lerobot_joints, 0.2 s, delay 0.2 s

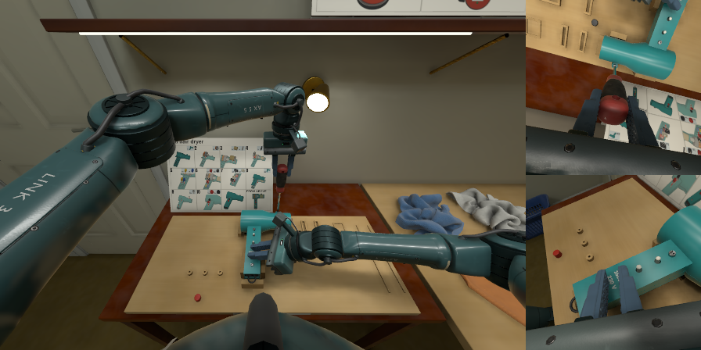R joints 59 43 -93 118 -130 25 9, 373 25 815, 21 79 -57, 97 -26 0, 14. L joints 102 -6 -101 50 -73 88 57, 538 -57 973, 0 0 -100, -3 100 0, 31. Torso joints 349. Base. Head 0 38. Camera 115 0 1290, 79 0 -61, 0 -100 0
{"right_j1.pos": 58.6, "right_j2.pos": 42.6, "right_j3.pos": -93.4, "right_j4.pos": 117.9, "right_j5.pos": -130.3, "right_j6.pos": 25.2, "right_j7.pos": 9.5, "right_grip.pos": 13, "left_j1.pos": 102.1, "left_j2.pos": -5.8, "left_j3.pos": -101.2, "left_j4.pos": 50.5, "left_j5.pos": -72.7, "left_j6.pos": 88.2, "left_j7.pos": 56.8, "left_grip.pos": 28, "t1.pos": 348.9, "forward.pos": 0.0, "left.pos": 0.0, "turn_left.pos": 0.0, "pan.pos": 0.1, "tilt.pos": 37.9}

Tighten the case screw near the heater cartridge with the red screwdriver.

{"right_j1.pos": 58.7, "right_j2.pos": 42.5, "right_j3.pos": -93.4, "right_j4.pos": 117.8, "right_j5.pos": -130.2, "right_j6.pos": 25.3, "right_j7.pos": 9.5, "right_grip.pos": 13, "left_j1.pos": 100.5, "left_j2.pos": -5.0, "left_j3.pos": -97.9, "left_j4.pos": 51.8, "left_j5.pos": -76.0, "left_j6.pos": 89.7, "left_j7.pos": 5.0, "left_grip.pos": 0, "t1.pos": 348.7, "forward.pos": 0.0, "left.pos": 0.0, "turn_left.pos": 0.0, "pan.pos": 0.1, "tilt.pos": 37.9}
